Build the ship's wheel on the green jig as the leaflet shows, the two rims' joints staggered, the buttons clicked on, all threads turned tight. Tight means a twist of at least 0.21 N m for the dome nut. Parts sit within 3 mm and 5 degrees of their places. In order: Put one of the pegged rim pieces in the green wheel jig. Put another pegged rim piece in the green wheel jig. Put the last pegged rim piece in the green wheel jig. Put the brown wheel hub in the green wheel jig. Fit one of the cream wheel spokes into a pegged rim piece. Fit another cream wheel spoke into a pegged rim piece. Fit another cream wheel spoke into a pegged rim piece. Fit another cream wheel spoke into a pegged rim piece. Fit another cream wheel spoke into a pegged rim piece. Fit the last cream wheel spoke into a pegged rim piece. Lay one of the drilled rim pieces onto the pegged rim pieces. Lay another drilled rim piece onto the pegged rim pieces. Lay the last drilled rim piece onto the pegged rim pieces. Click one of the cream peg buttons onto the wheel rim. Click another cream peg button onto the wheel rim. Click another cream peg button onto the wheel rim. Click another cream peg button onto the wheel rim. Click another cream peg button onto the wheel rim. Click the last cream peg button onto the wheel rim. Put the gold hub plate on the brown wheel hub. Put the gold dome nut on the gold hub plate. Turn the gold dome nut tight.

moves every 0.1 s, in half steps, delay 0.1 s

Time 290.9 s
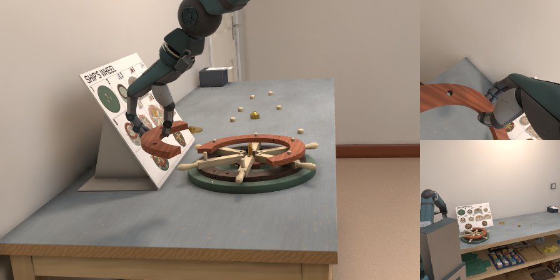C515 R466561507504599513405500530028t515525624i523568625m506568625e562469460

R500500498 B488499567
B487499573
R501498498 B486499577
R500500498500500500500 B486499580
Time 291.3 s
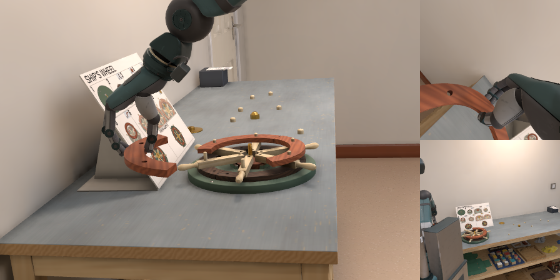C515 R461561478501599514400500510028t515525624i523568625m506568625e564469451

R500500498 B486499582
B486499583
B485499582
B485499580
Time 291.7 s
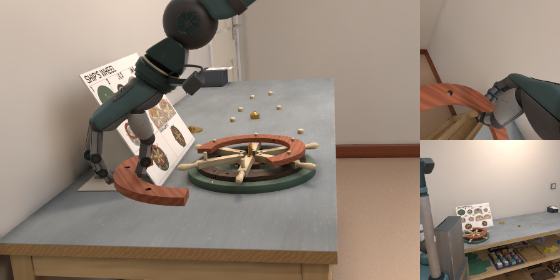C515 R462561443498599514401500486028t515525624i523568625m506568625e569469442

B486499577
B488499573
B489499567
R500500500 B489499560
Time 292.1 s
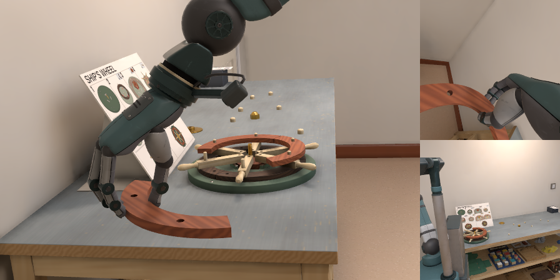C515 R471561412495599513407500464028t515525624i523568625m506568625e575469434

B490499552
B492499544
R500500500 B494499535
B496500525
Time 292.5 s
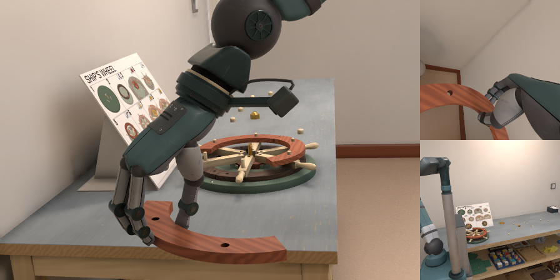C515 R480561393493599512413500451028t515525624i523568625m506568625e581469430

R498498500 B498500514
R498498500 B498500505
B496500501
B490500500
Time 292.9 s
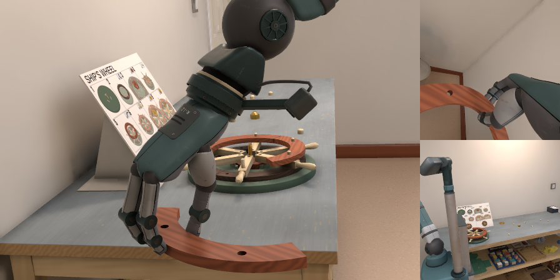C515 R483561388493599512415500448028t515525624i523568625m506568625e583469429

B483500500
B476500499
B470500499
B465500499
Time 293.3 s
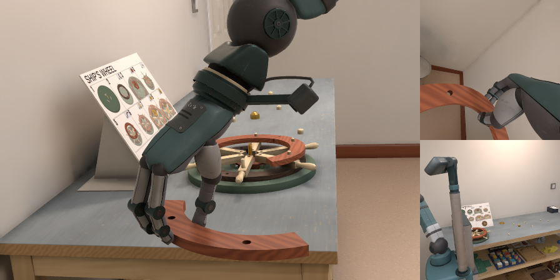C515 R485561396493599512415500447028t515525624i523568625m506568625e584469435

B459500499
B454500500
B448500500
B444500500
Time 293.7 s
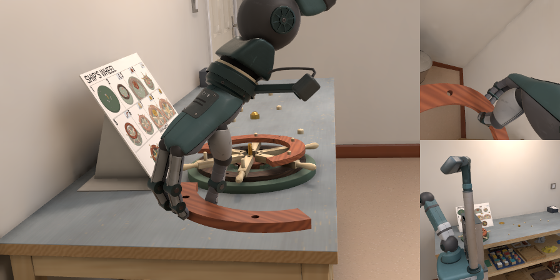C515 R489561416493599512415500447028t515525624i523568625m506568625e589469457

B439500500
B436500500
Rt500515496 B432500500
B430500501
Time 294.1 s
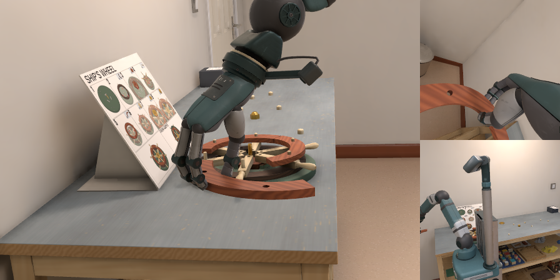C515 R494561439493599512415500447028t515525624i523568625m506568625e593469476

B428500501
B427500501
B425500500
B425500500
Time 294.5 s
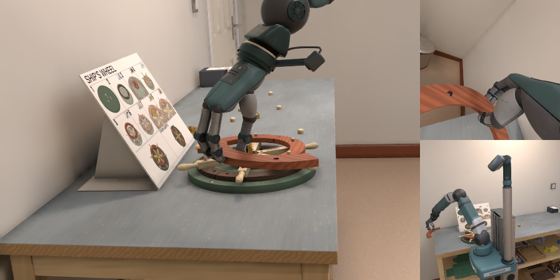C515 R501561469493599512415500447028t515525624i523568625m506568625e600469506

B425500500
B425500501
B427500501
B429500501
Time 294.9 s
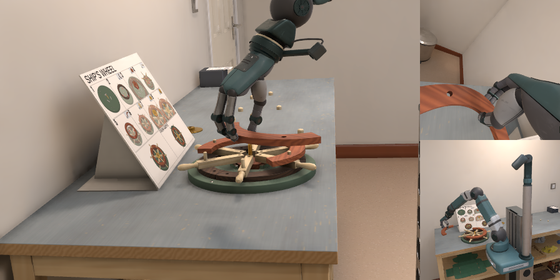C515 R509561504493599512415500447028t515525624i523568625m506568625e609469544

B431500500
R500500500 B433500500
B437500500
B441500501
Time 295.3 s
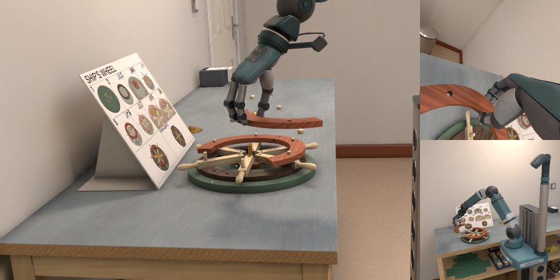C515 R514561528493599512415500447028t515525624i523568625m506568625e613469566

B446500501
B451500500
B456500500
B461500500
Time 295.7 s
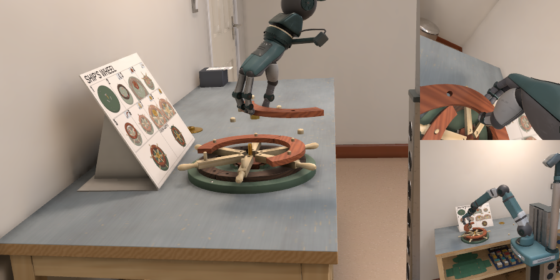C515 R519561550493599512415500447028t515525624i523568625m506568625e618469588

B467500500
B473500500
B480500500
B486500500
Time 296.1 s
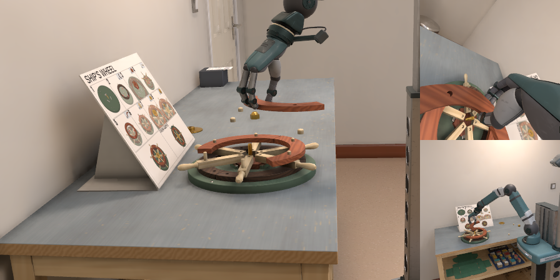C515 R522561563493599512415500447028t515525624i523568625m506568625e622469603

B493500501
hold
hold
hold
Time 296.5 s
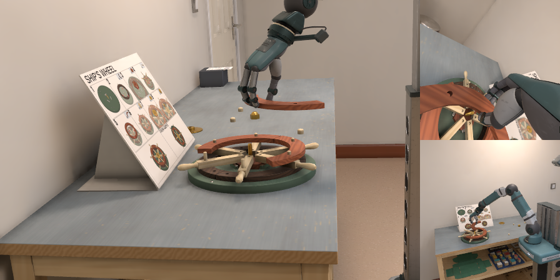C515 R523561565493599512415500447028t515525624i523568625m506568625e622469606

hold
R473518490
R445536477
R426550469500502498500
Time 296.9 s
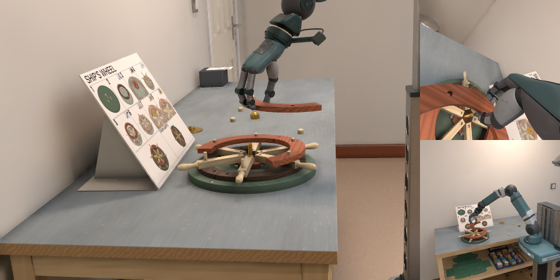C515 R519564564493599512415500447028t515525624i523568625m506568625e620470605

R424550468t501517496i499491498m500491497
R422550468t502520495i499490498
R424550468500500500500t502522494i499489497m500489496
R435544473
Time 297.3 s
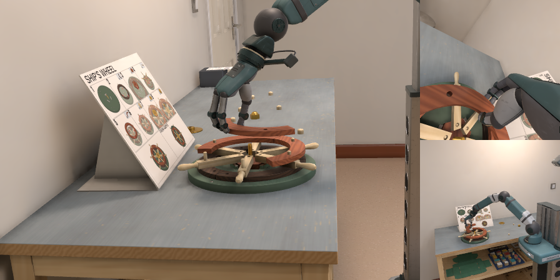C515 R503574557494599512415501448028t515525624i523568625m506568625e606484600

R449534480498502500500
R468520487
R480512493
R488506495
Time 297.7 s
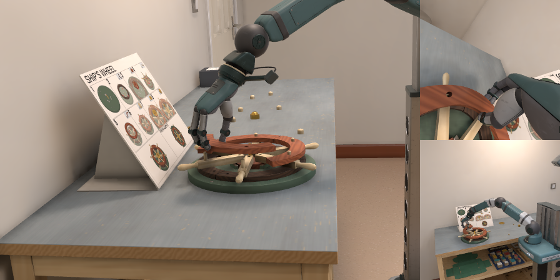C515 R494581553495599511414501448028t515525624i524567625m507568625e597498596

R493504496
hold
hold
R500500500
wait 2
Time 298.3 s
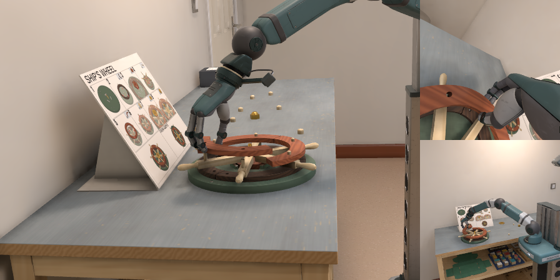C515 R492582552494599511414501448028t515525624i524567625m507568625e596500596

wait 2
R499502502500502500500
R497506505500502498500
R499512502500502498500
R500518500
R502518500t502515496i499493498m500493497
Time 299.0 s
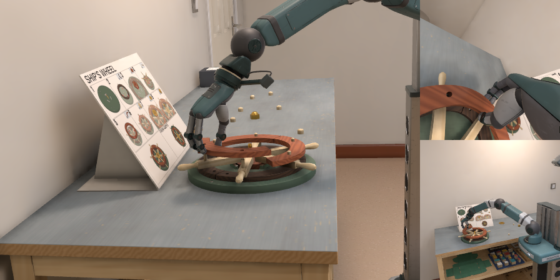C515 R492583553495599511414501449028t515525624i524567625m507568625e595502596

R500512500
R500506500
R500504500
hold
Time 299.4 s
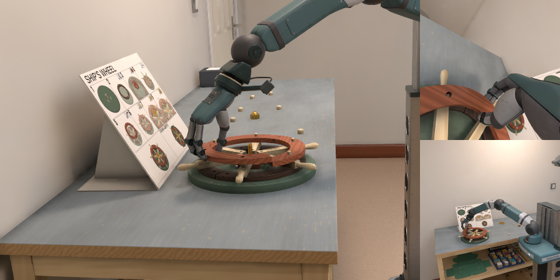C515 R492586553495599511414501449028t515524624i524568625m507568625e595503595

hold
hold
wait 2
R500504500
R500510500
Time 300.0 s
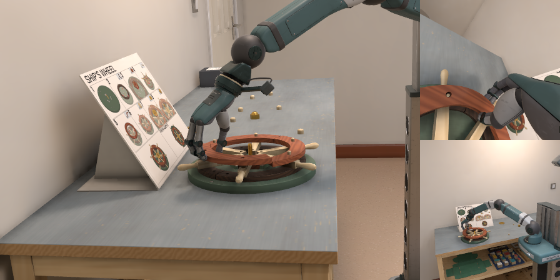C515 R492586553495599511414501449028t515524624i524568625m507568625e595503595

R500514500
R502514500
R502510500
R500506500
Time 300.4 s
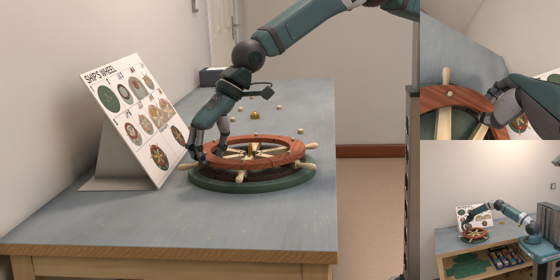C515 R492589553495599511414502449028t515524624i524568625m507568625e594504595

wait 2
Rt501508498i499496499m500497499
Rt500501500i500500501m500500501
Rt500498500i500502500m500502500
Rt500496500i500504500m500504500
Rt500493500i500508500m500508500
Ri500508500
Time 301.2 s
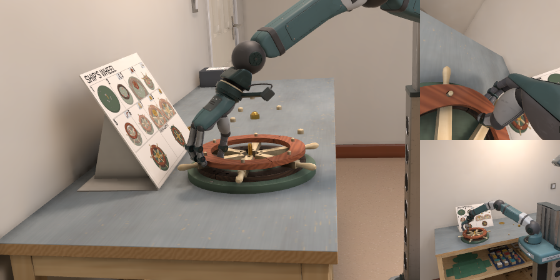C515 R492590553495599511414501449033t515522624i524570625m507570625e594504595

Rt500497500i500505500
Rm499502500
hold
hold
R500480500
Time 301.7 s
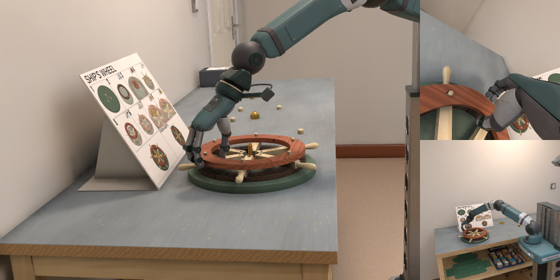C515 R492590553495599511414501449045t515517624i524577626m506577625e594504595

R500444500
R510424516500502500500
R529430542498506500500
R546452567498510499500
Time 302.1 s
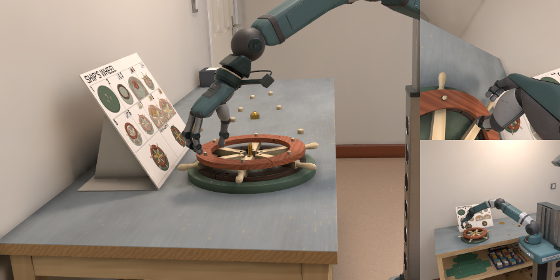C515 R492580554495599511413501450045t515517624i524577626m506577625e596499596

R554478583498514499500
R557496589498514499500
R560502592498516499500
R560500592497516497500
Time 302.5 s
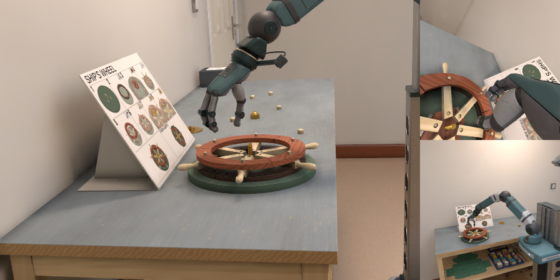C515 R503574570496600509409500458045t515517624i524577626m506577625e606483605

R560500592497518497500
R559500594498518499500
R559500594498518499500
R559500594498518499500
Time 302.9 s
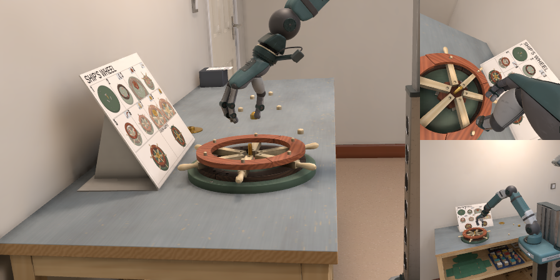C515 R516574589498600507405500470045t515517624i524577626m506577625e615472613

R559500594498520499500
R559500594498522499500
R559500594498522499500
R559500594498522499500
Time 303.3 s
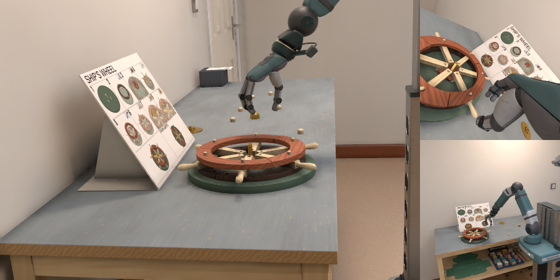C515 R529574608499600505401499484045t515517624i524577626m506577625e625465620

R559500594498524499500
R559498596498526499500
R561498596498526499500
R561500596498526499500
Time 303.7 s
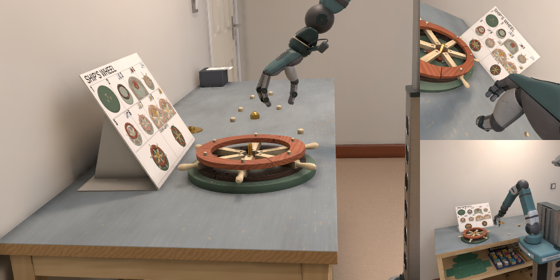C515 R542574627500600503400500502045t515517624i524577626m506577625e634461625

R559500596498528499500
R556516591498526500500
R549540578498524500500
R533560556500516500500
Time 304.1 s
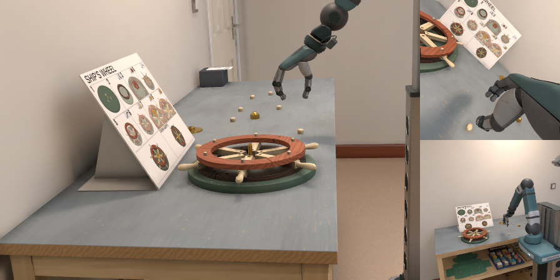C515 R554575645500600500402500522045t515517624i524577626m506577625e642458629

R516564531500508498500
R505554513
R501536504
R500520502
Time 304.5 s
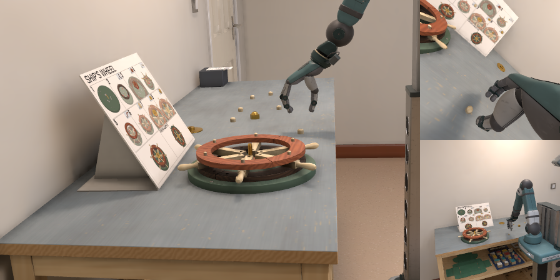C515 R559587652500600500404500529045t515517624i524577626m506577625e634461633

R500512502
hold
R500502500
hold
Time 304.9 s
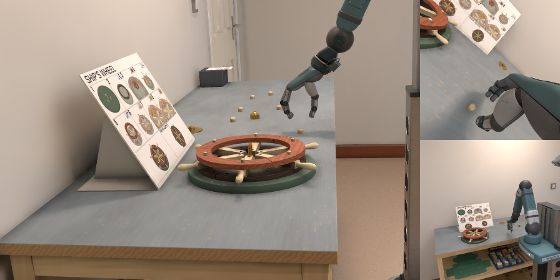C515 R559591653500600500404500529045t515517624i524577626m506577625e631463634

hold
R495520489500496500500t500505500i500495500m500495500
R490540478500494500500
R491544482t500505500i500495500m500495500
R496534491500498502500t500502500i500499500m500499500
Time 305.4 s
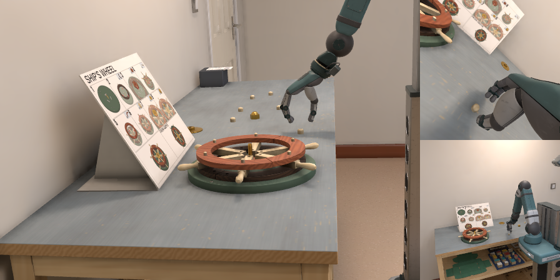C515 R558595650501600500404501527039t515520624i524573626m506574625e627465635

R501522496t501508499i500495499m500496499
R501514498t500502500i500498500m500498500
R500510500t501509498i500494499m500495499
R500506500t500498500i500501500m500500501
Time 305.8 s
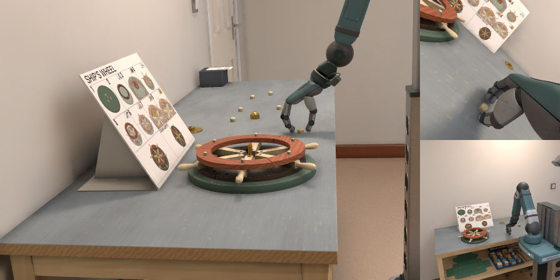C515 R557600649500600500403500526029t516526624i524569625m506570625e622468635

hold
Rt499495501
R500500500m500501500
hold
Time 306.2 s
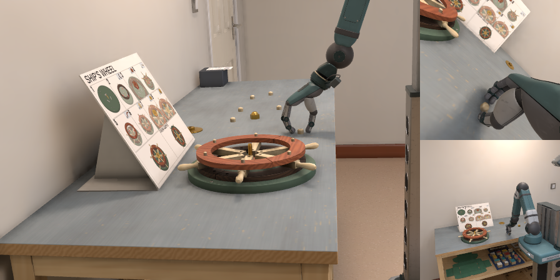C515 R557601649500600500404500526031t515524624i524570625m506570626e621468636

Rt500504500i500496500m500494499
Rm500495499
Rt500504500m500495500
Rt500503500i500496500m500496500
Rt500503500i500496500m500496500
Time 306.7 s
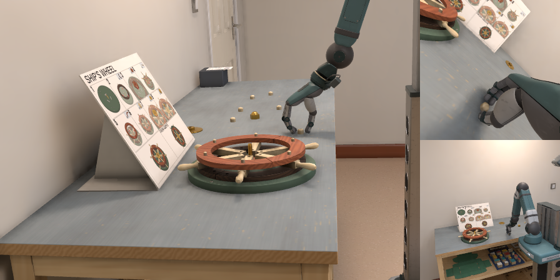C515 R557601649500600500404500526024t515527624i524566625m506565625e621468636

Rt500503500i500496500m500495500
Rt500503500i500496500m500496500
Rt500503500i500496500m500496500
Rt500503500i500496500m500495500
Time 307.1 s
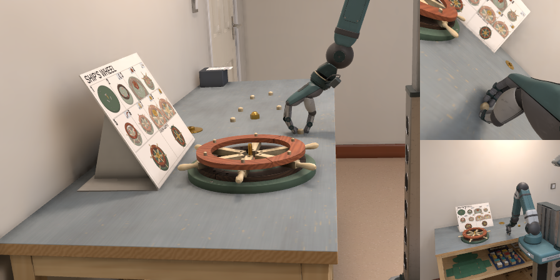C515 R557601649500600500404500526016t515530624i524562625m506560625e621468636

Rt500499500i500496500
Rt500501500i500499500m501500500
Rt500506499m500500499
Rt501511497i499498499m500498498
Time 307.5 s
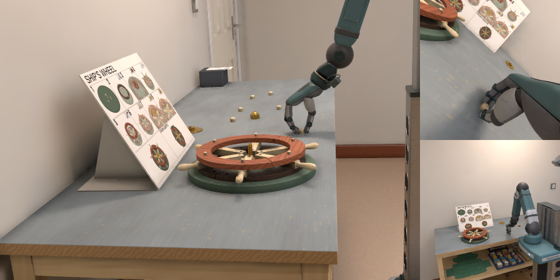C515 R557601649500600500404500526013t515530624i524559625m506557626e621468636

Rt501511497i499496499m499496498
R500494500i499495498
R500462500i499494498m500494498
R500426498
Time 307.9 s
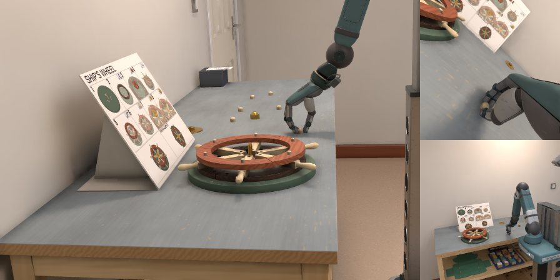C515 R557600649500600500404500526010t516533624i524560626m506557625e622468636

R497400495500498500500m500496499
R490396484500496500500
R469414460500488500500
R448440435500482500500t500507498m500497498
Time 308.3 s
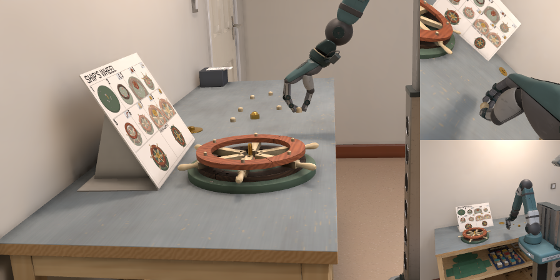C515 R556582648499600500403499525010t516533624i524559625m506556625e637460631

R436470417500478498500
R432492410500478498500t500509497
R431500406500478500500i499494498
R430500404500478502500
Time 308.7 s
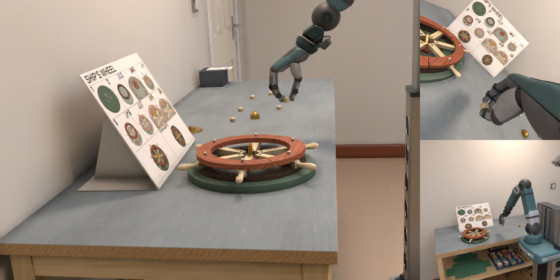C515 R544574633500600500401500510010t515533624i524559625m506556625e636460627

R430500404499480502500t501509498m500496499
R430502404498482500500
R430502404498482500500
R430502404500482502500
